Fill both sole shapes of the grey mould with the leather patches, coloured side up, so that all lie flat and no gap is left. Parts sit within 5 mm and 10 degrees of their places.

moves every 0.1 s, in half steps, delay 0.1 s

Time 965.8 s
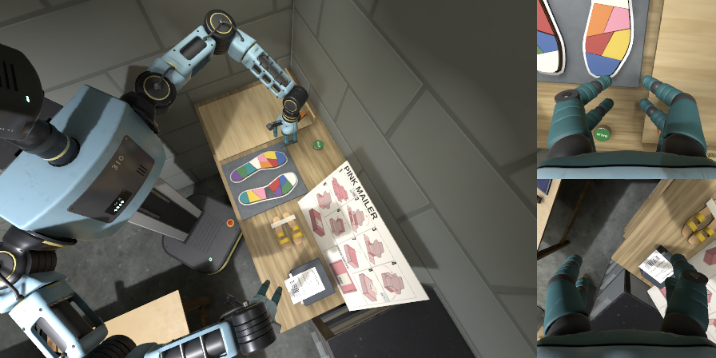C569 R483684227500600500544500590112t519434631i519566631m481566631r481434631e410640205 L501722382482598492454499589038t519527631i519473631m481473631r481527631e450631416

L562514638506488489500
L555518625506488489500
L542524598505492491500
L529528568504494493500
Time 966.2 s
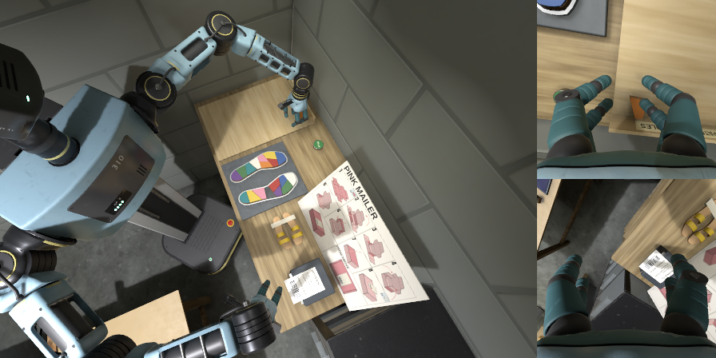C569 R483684227500600500544500590112t519434631i519566631m481566631r481434631e410640205 L512724407488599493447500585039t519527631i519473631m481472631r481527631e451632416

L515526535
L506518515
hold
L498504499
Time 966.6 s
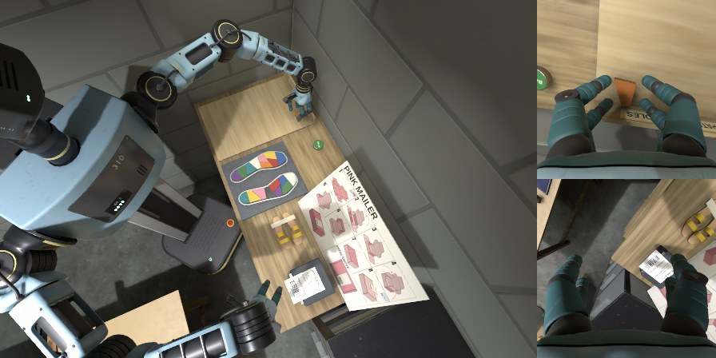C569 R483684227500600500544500590112t519434631i519566631m481566631r481434631e410640205 L516729416491599493445501584039t519527631i519473631m481472631r481527631e454636413

hold
hold
L496498498
hold
